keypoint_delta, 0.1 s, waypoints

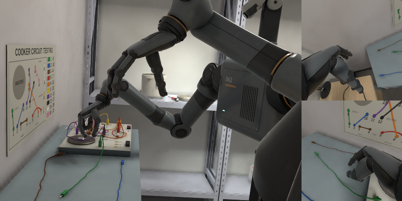R -210 347 1139, 19 87 -45, -98 14 -15, 6, tips 16 30 124, 25 63 125, 6 43 75, -13 40 67. L -20 96 664, 0 100 0, 93 0 36, 96, tips 17 13 122, 29 -106 123, 6 -107 125, -18 -107 121. Base. Camera 468, 1 17 99, 100 -8 0

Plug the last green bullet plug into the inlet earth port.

R510515395459498481468497496t500500500i500499500m500501499r500500500 L500500500 B500500500
